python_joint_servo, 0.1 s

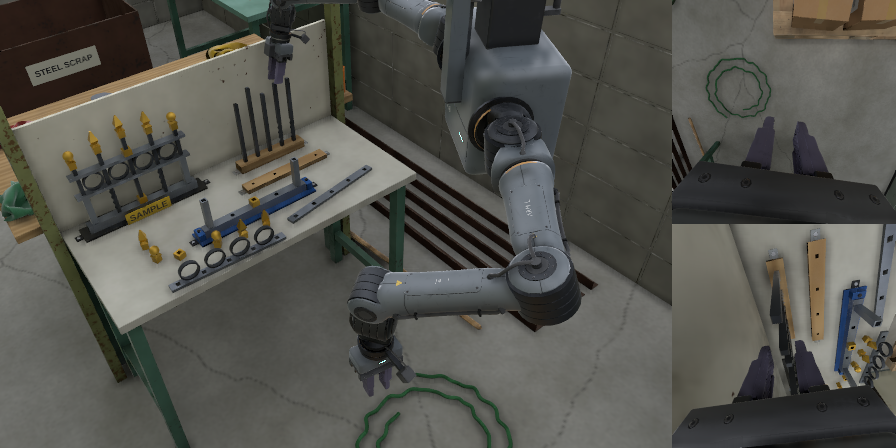R joints 101 63 -114 46 -72 25 43, 530 -648 292, 22 14 -97, -54 84 0, 30. L joints 82 87 -103 113 -71 -8 48, 331 473 175, 0 0 -100, 92 38 0, 26. Torso joints 469. Base. Camera 411 1201 1260, -2 -75 -66, -100 7 -5
right.servo_j([1.764, 1.100, -1.991, 0.803, -1.265, 0.430, 0.758])
right.gripper.move(0.030)
left.servo_j([1.431, 1.517, -1.798, 1.980, -1.235, -0.146, 0.832])
left.gripper.move(0.026)
torso.move(0.469)
base.move(0.000, 0.000, 0.000)

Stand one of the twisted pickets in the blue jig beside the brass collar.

right.servo_j([1.715, 1.087, -1.980, 0.789, -1.226, 0.439, 0.771])
left.servo_j([1.431, 1.517, -1.798, 1.979, -1.235, -0.146, 0.831])
